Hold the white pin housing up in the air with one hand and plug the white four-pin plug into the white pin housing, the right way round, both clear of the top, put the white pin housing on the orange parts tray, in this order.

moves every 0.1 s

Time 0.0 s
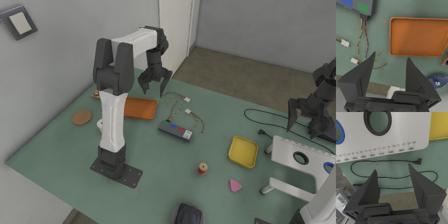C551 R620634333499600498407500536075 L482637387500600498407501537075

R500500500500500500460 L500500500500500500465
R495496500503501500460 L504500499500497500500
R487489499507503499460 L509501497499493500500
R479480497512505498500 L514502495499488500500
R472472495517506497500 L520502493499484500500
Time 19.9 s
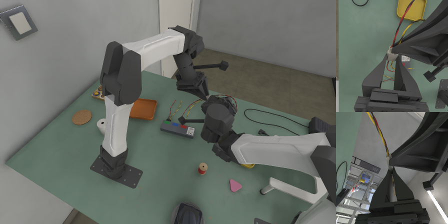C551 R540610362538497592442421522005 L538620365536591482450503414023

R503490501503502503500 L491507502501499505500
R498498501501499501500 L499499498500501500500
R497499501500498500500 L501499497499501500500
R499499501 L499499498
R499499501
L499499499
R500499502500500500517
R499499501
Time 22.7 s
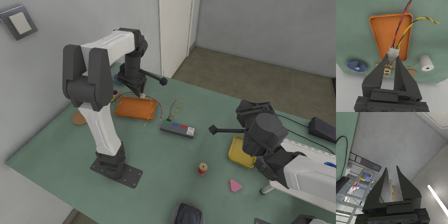C551 R565604348537498593441422522022 L465634384475596511454498411023

L472540499500499507500
L486549497
L495543497500500501500
L499532499
L499523499
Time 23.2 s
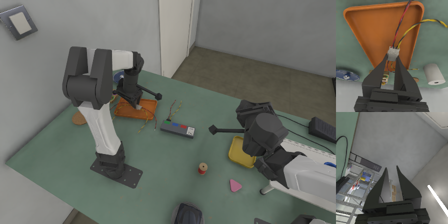C551 R565604348537498593441422522022 L460652383472595511455497411023

L499517499
L498514498
L499510498
L499508498
L499505499
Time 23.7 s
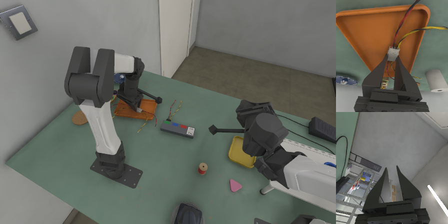C551 R565604348537498593441422522022 L460658383472595511455497411023

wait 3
L499501500
L499500500500500501517
L500499500
hold
hold
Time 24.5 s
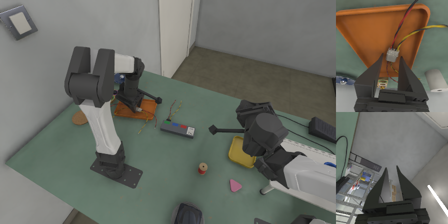C551 R565604348537498593441422522022 L460657383471595511455496411040

L499498501500500500500
L499490501
L501480502
L501468502501500500500
L500460502
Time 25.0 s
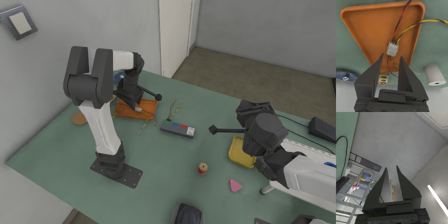C551 R565604348537498593441422522022 L460651383471595510455496411040

L500456501
L499456500
L499466499
L500477498
L499488499
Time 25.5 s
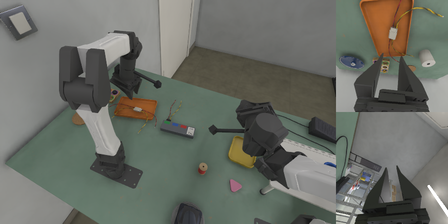C551 R565604348537498593441422522022 L460634383471595510455496411040

hold
hold
hold
hold
hold
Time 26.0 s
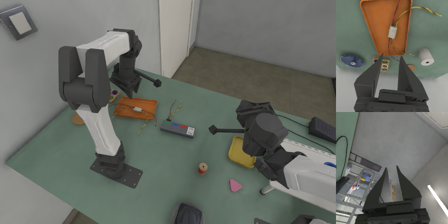C551 R565604348537498593441422522022 L460633383471595510455496411040

hold
hold
hold
hold
hold
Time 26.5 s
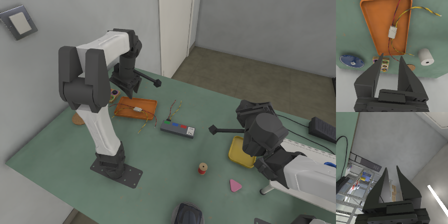C551 R565604348537498593441422522022 L460633383471595510455496411040

done
